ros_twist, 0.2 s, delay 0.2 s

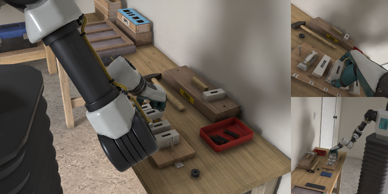R 277 -438 873, 11 -1 -99, 33 -94 5, 49, tips 15 2 125, 15 87 126, 6 45 63, -10 43 57, -22 41 51. Base. Camera -588 -323 1504, 83 -9 -55, -10 -99 1

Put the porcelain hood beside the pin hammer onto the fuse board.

twist: {linear: {x: 0.003, y: -0.002, z: -0.029}, angular: {x: -0.02, y: -0.04, z: 0.01}}
gripper: {position: 0.034}
thumb: {thumb_x: -0.001, thumb_y: -0.034, thumb_z: 0.004}
index: {index_x: -0.004, index_y: 0.025, index_z: 0.010}
middle: {middle_x: 0.000, middle_y: 0.000, middle_z: 0.000}
ring: {ring_x: 0.000, ring_y: 0.000, ring_z: 0.000}
little: {little_x: 0.000, little_y: 0.000, little_z: 0.000}
cmd_vel: {linear: {x: 0.000, y: 0.000}, angular: {z: 0.00}}
